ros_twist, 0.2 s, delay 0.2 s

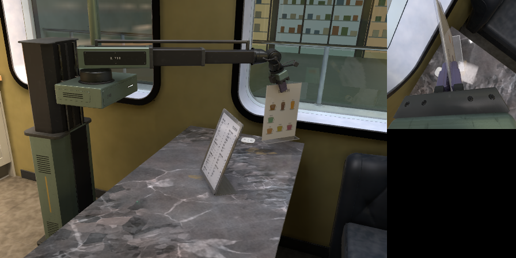R 873 403 327, 33 27 -90, 63 -78 0, 5. Base. Camera 916 -1348 725, -26 90 -35, 96 29 2

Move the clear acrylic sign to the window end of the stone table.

twist: {linear: {x: 0.003, y: 0.001, z: -0.108}, angular: {x: -0.02, y: 0.02, z: 0.00}}
gripper: {position: 0.000}
cmd_vel: {linear: {x: 0.000, y: 0.000}, angular: {z: 0.00}}
